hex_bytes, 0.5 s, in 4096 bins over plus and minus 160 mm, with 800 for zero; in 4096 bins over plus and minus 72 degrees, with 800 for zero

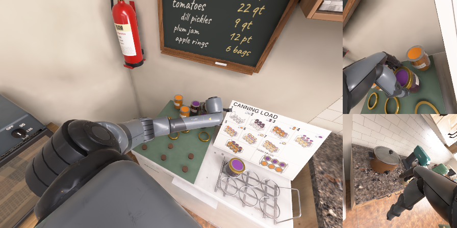R 626 298 -112, 2 100 0, 97 -2 25, 96, tips 17 -13 122, 29 106 123, 6 107 125, -18 107 121. L 213 626 541, -1 100 -1, 2 -1 -100, 64, tips 17 -6 123, 27 -87 125, 6 -87 124, -14 -43 56. Base. Camera 740, 0 75 66, 100 0 0

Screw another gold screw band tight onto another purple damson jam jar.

8008008008008008000008008008008008008008008008008008008007F98128BB8067FFA087BC800800800800800800800800800800800800800800800
